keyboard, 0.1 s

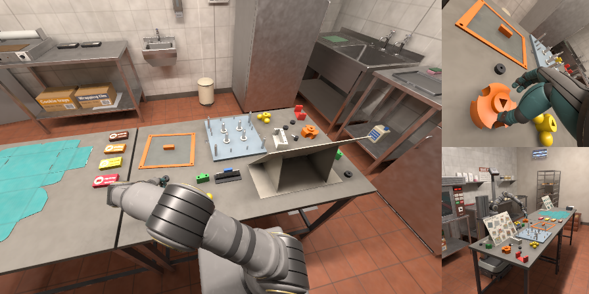R -260 637 339, 0 100 0, 37 0 93, 53, tips 13 7 104, 18 72 106, 4 72 105. Base. Head -12 47. Camera 713, 0 73 68, 100 0 0

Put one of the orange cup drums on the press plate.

-
